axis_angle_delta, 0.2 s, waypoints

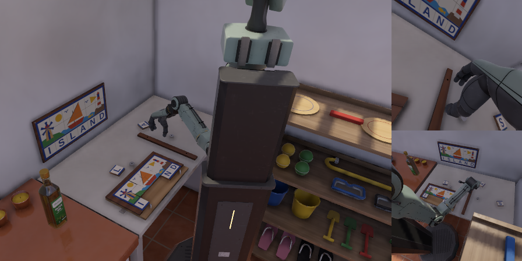R 481 331 79, -1 0 -100, 65 76 0, 67, tips 20 13 149, 31 99 150, 8 99 150, -14 48 79. Base. Camera -954 224 1145, 81 -6 -59, -1 -100 8

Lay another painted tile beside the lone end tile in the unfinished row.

position: 5.4 -2.4 0.0; rotation: -0.01 -0.06 -1.00 11.5; gripper: 6.7; thumb: 0.0 0.1 0.0; index: 0.0 0.0 0.0; middle: 0.0 0.0 0.0; ring: 0.0 0.0 0.0
base: 0.0 0.0 0.0
